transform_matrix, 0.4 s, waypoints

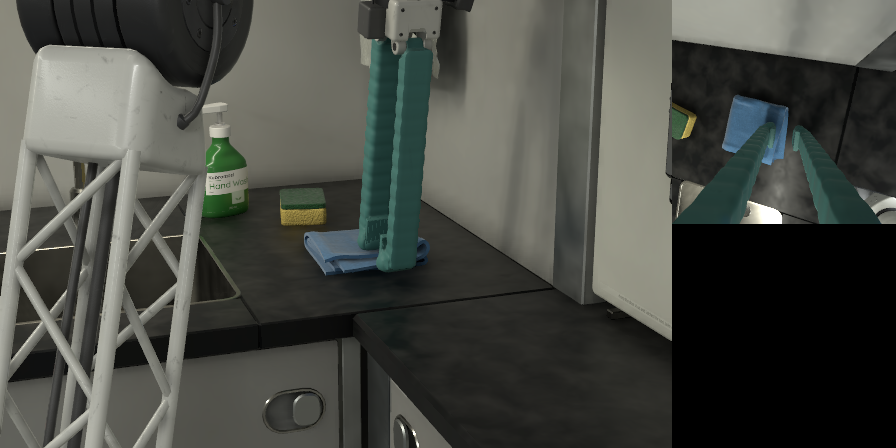R 816 -167 1127, 15 9 -98, -85 -50 -18, 36. Camera -492 -319 1527, 95 16 -28, 16 -99 -2
matrix: 0.506 -0.849 0.152 0.816 -0.862 -0.499 0.088 -0.167 0.001 -0.176 -0.984 1.127; gripper: 0.036

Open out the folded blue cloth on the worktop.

matrix: 0.506 -0.849 0.151 0.816 -0.862 -0.499 0.088 -0.167 0.001 -0.175 -0.985 1.117
